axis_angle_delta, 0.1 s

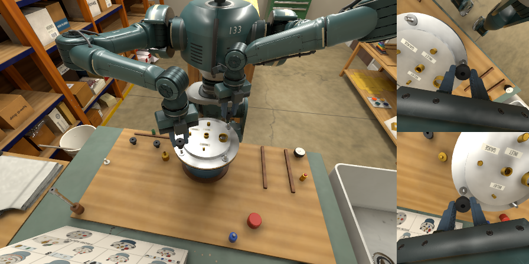R 418 -71 229, 0 0 -100, -47 88 0, 28. L 258 74 227, 0 0 -100, -50 87 0, 29. Base. Camera 774 51 676, -67 -12 -74, -16 99 -1

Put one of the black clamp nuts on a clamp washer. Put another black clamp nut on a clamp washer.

right position: 0.1 0.2 -0.2; rotation: -0.03 -0.07 1.00 0.8; gripper: 2.4
left position: 0.0 0.0 0.0; gripper: 2.4
base: 0.0 0.0 0.0
